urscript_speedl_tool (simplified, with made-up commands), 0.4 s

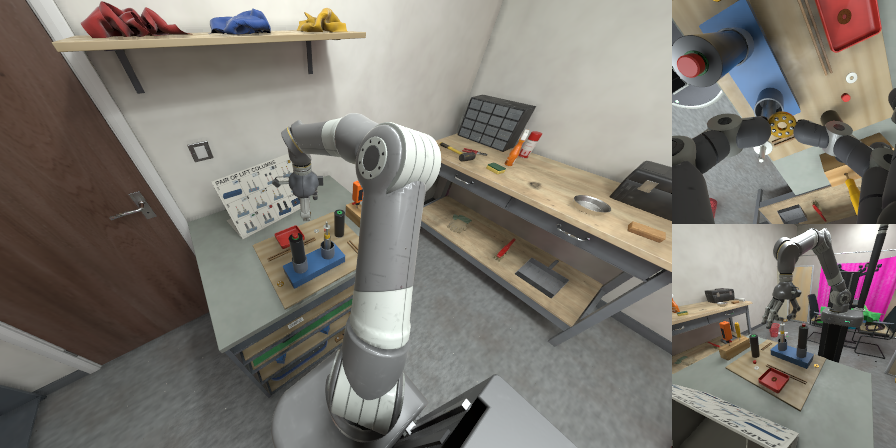R -108 537 647, 0 100 1, -7 -1 100, 19, tips 0 -23 158, 30 101 174, 0 19 160, -30 101 173. Camera 1658, 0 68 74, 100 0 0

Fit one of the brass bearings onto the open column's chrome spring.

speedl(in_tool([-0.153, -0.052, -0.024, 0.00, 0.00, 0.00]), a=5)
rq_move(249)
set_thumb([0.000, 0.000, 0.000])
set_index([0.000, 0.000, 0.000])
set_middle([0.000, 0.000, 0.000])
set_ring([0.000, 0.000, 0.000])
